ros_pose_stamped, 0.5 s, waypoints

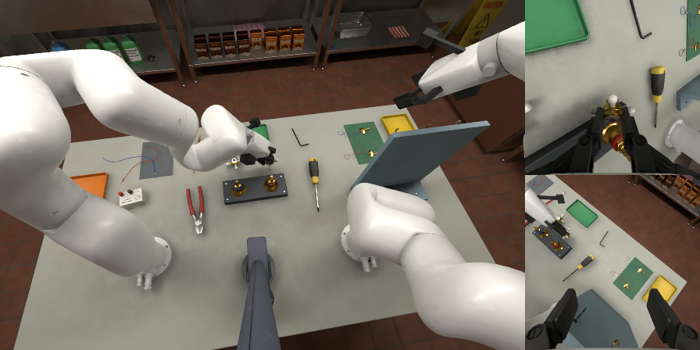R 336 -395 366, 40 38 -83, 71 -70 2, 89. L 343 -45 88, 7 -50 -87, -22 -85 47, 25. Camera -96 -5 789, 47 -3 -88, -7 -100 0
right_pose: {position: {x: 0.3355, y: -0.3948, z: 0.3664}, orientation: {x: -0.880, y: -0.374, z: -0.273, w: 0.103}}
right_gripper: {position: 0.0890}
left_pose: {position: {x: 0.3430, y: -0.0452, z: 0.0877}, orientation: {x: 0.961, y: -0.098, z: 0.062, w: 0.251}}
left_gripper: {position: 0.0248}

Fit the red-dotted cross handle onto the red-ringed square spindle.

right_pose: {position: {x: 0.3355, y: -0.3947, z: 0.3665}, orientation: {x: -0.880, y: -0.374, z: -0.273, w: 0.102}}
left_pose: {position: {x: 0.3337, y: -0.0462, z: 0.1496}, orientation: {x: 0.981, y: 0.124, z: -0.077, w: 0.125}}
left_gripper: {position: 0.0004}
